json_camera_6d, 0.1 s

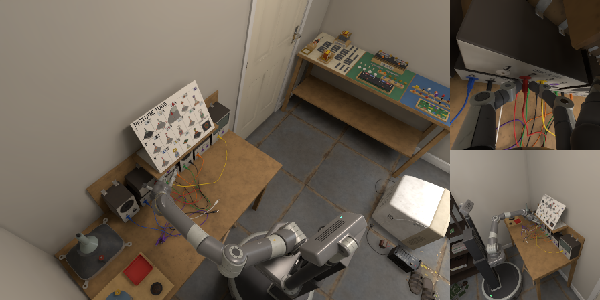R -373 195 1467, -32 -20 92, 58 -81 2, 11, tips 0 -18 175, 30 126 155, 0 17 178, -30 126 156. Camera 1460, 7 -59 -81
{"arm": {"position": [-0.373, 0.195, 1.467], "rotation": [-0.748, -0.543, -0.382, 0.579, -0.815, 0.022], "gripper": 0.011, "thumb": [0.000, -0.018, 0.175], "index": [0.030, 0.126, 0.155], "middle": [0.000, 0.017, 0.178], "ring": [-0.030, 0.126, 0.156]}}

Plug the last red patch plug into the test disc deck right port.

{"arm": {"position": [-0.369, 0.197, 1.467], "rotation": [-0.748, -0.542, -0.383, 0.579, -0.815, 0.023], "gripper": 0.020, "thumb": [0.000, -0.023, 0.176], "index": [0.030, 0.125, 0.156], "middle": [0.000, 0.020, 0.177], "ring": [-0.030, 0.126, 0.157]}}
